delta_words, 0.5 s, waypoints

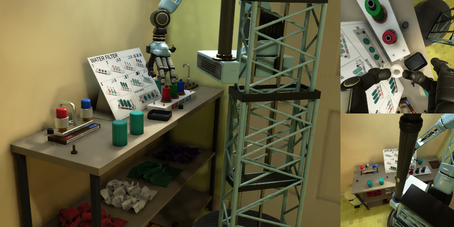R -54 385 1770, -4 100 -8, 58 -4 -82, 26, tips 0 -27 158, 30 95 176, 0 22 160, -30 95 176. Camera 1400, 1 30 95, 100 -3 0

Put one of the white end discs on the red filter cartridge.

R right 45 down 28 away 62 tipaway 0 close 15t500506498i500500500m500490496r500501499
